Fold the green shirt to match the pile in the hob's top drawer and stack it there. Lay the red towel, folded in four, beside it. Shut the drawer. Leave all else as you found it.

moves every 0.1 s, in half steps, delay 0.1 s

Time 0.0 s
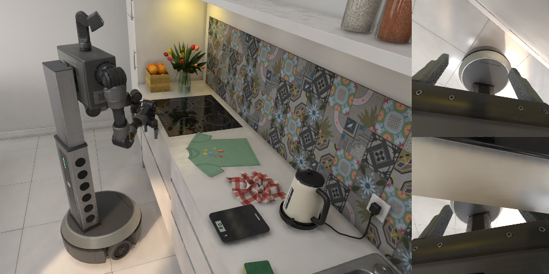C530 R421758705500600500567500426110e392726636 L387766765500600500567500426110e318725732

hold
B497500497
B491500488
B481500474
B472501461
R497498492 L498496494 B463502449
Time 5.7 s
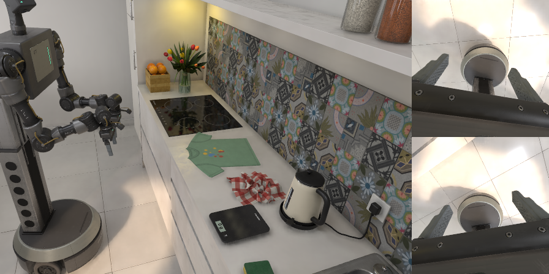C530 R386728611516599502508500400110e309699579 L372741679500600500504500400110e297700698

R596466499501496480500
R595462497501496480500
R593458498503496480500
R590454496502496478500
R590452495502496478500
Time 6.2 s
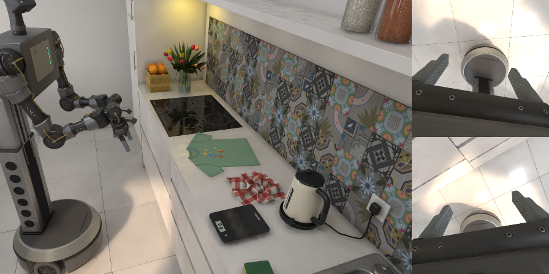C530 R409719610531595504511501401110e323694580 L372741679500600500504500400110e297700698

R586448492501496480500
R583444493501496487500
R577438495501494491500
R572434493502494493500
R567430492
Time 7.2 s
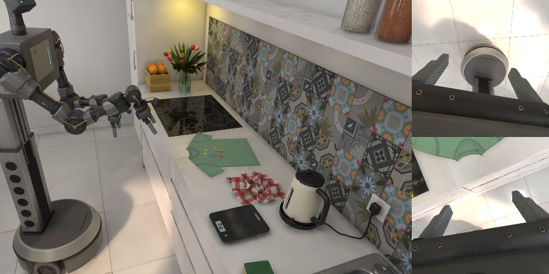C530 R445688607545589509519500402110e350675586 L372741679500600500504500400110e297700698

R545414494500496496500
R542412493500496496500
R538408492499496498500
R534408494499496498500
R530412493501496497500
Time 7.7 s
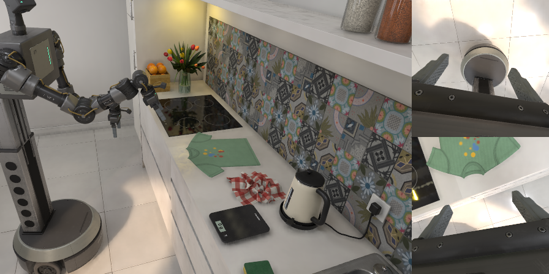C530 R455667605547588511522500403110e363661588 L372741679500600500504500400110e297700698

R526420495501496497500
R519434495501496497500
R515448494
R508470497
R504486499
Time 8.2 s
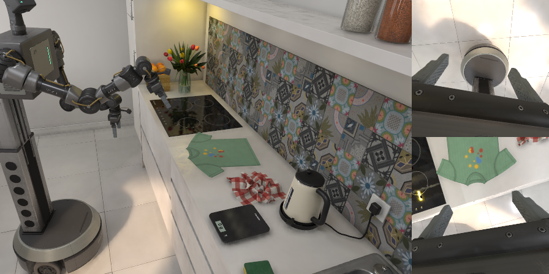C530 R460650604548587513525500403110e370647589 L372741679500600500504500400110e297700698

hold
hold
L503502509505504496500
L509506520511510494500
L515510535516518490500
L520514544519522487500
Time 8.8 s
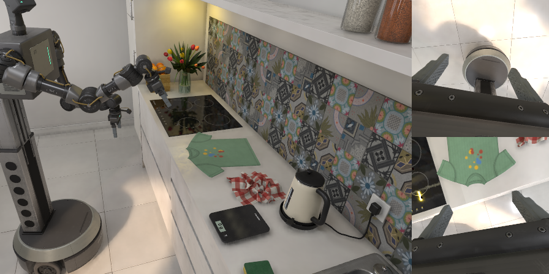C530 R460649604548587513525500403110e371646589 L372741681502600503502503400110e298700700

L522514547520524486500
L524514547522524485500
L524512547522524485500
L524514547522524483500
L526512546522524483500
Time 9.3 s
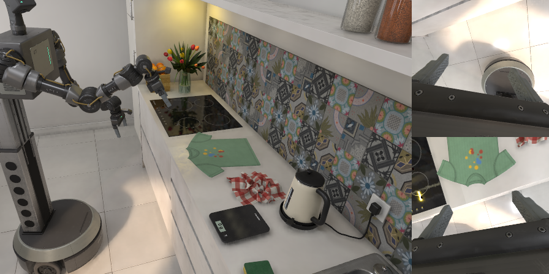C530 R461649604548587513525500403110e371646589 L378745691515597519484521404110e300698716

L523512545522524485500
L525510544522524485500
L523512545520524486500
L523512545520524486500
L522512543520524486500
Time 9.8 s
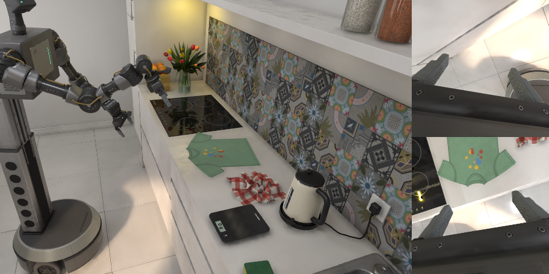C530 R461649604548587513525500403110e371646589 L384748702533589532469542415110e308691736

L524512542522524483500
L524512542522524485500
L522512543522524485500
L522512541520524486500
L522510543520524486500
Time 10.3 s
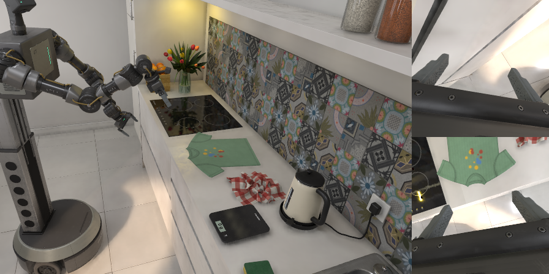C530 R461649604548587513525500403110e371646589 L390751713551577539460561431110e323676750

L522510541521524488500
L522510543523526487500
L522512541522524485500
L522510541522524485500
L521510539522524485500
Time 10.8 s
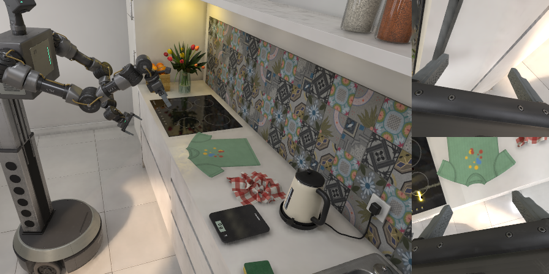C530 R460649604548587513525500403110e371646589 L395753723567562540457577453110e338664751

L522510541522524485500
L522510541522524485500e514508474
L520508537521522488500e498518482
L516508532519520489500e488526485
L513506525516516490500e487522488
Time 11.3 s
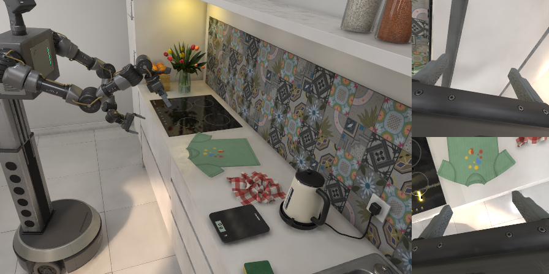C530 R461649604548587513525500403110e371646589 L401756733581546535460588476110e343663745

L508506516510512492500e488520490
L505500509505506496500e492510496
L501500504
hold
hold
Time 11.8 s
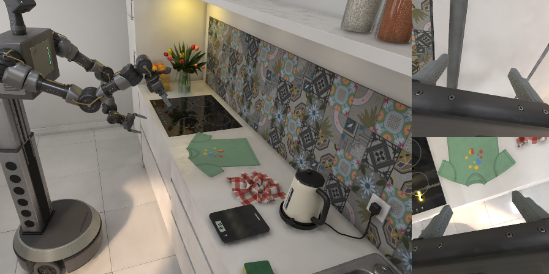C530 R461649604548587513525500403110e371646589 L403757737586539531463592487110e341667743

hold
L503502501
L507504502502500499500
L510506503e489512498
L512506504e487514499
L510506505499500498500e487512500
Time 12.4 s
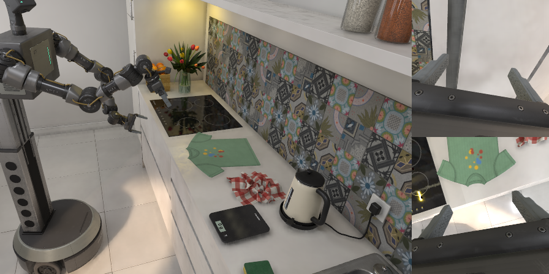C530 R461649604548587513525500403110e371646589 L405758737587539531463592487110e340668743

L510504505e492510496
L510504503e492510496
L512504504e493508498
L510508503e492512496
L510506503501500497500
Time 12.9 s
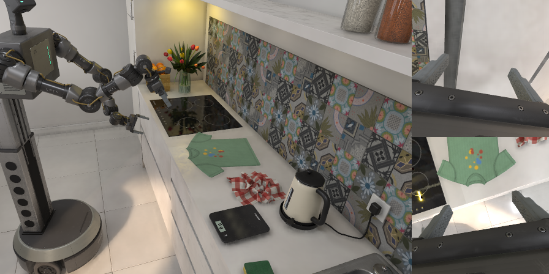C530 R461649604548587513525500403110e371646589 L407759738587538531464592487110e338670743

L510504503
L510504503
L512504504
L511506502e492510495
L510506503e490512495
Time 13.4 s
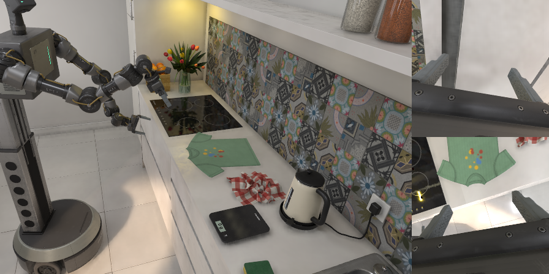C530 R461649604548587513525500403110e371646589 L410760739587537532465593487110e336672741

L508506504e490512495
L510504505501500497500
L511504502
L511504502
L510504505
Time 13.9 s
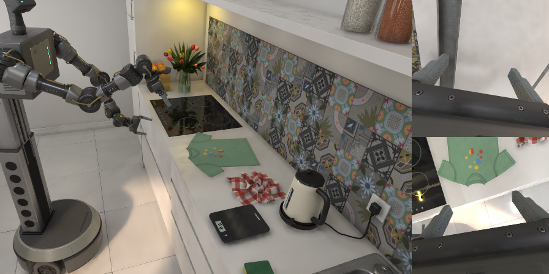C530 R460649604548587513525500403110e371646589 L413762740588536532466593488110e334675739

L510506505
L510506505e490514489
L510506503e490516489
L508506504e492514490
Le500506494
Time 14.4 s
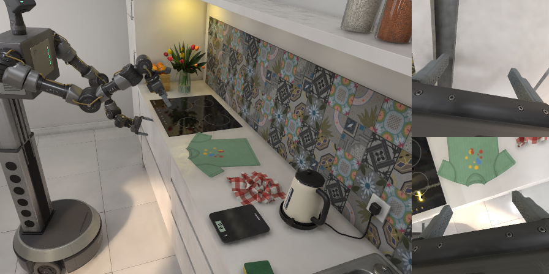C530 R461649604548587513525500403110e371646589 L415763741588536532466593488110e333678736

hold
hold
L500500500499500498500
L505502502
L508504504
L510504505
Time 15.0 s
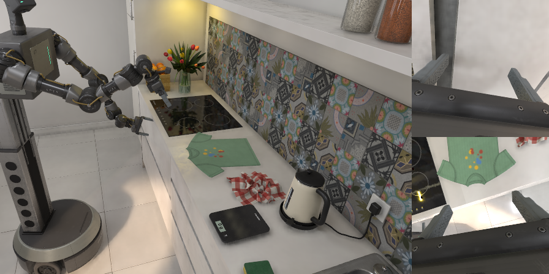C530 R461649604548587513525500403110e371646589 L416764741588536532467593488110e332679735

L511504502
L511504502
L511504502
L510504505
L511504502
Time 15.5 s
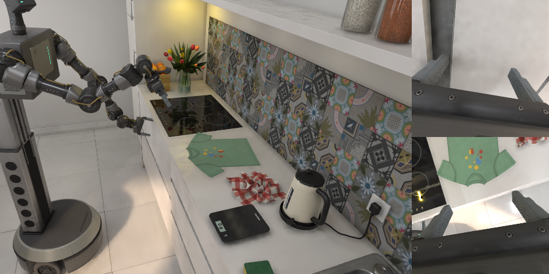C530 R461649604548587513525500403110e371646589 L419765742588535532467594488110e332681731

L510506505
L510504505
L510504505
L499500498
L495500498
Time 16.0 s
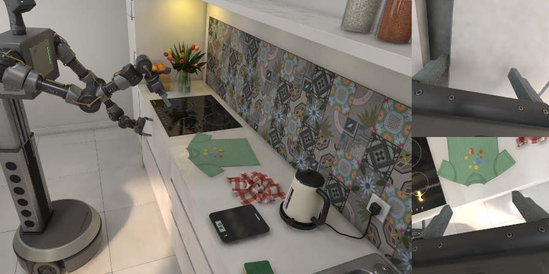C530 R460649604548587513525500403110e371646589 L421765743588535532467594488110e331683726

hold
hold
hold
hold
hold
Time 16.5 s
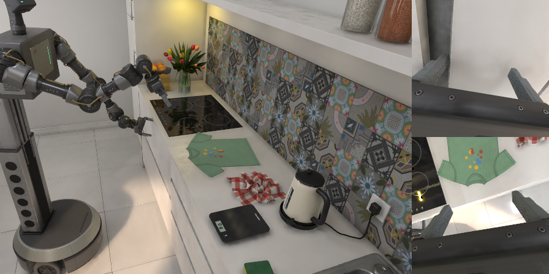C530 R460649604548587513525500403110e371646589 L420766743588535532467594488110e331682728

L503502501501500497500
L503506501
L501512502e489520457
L503512503502500499500e490518457
L500502500500500500500e499500503
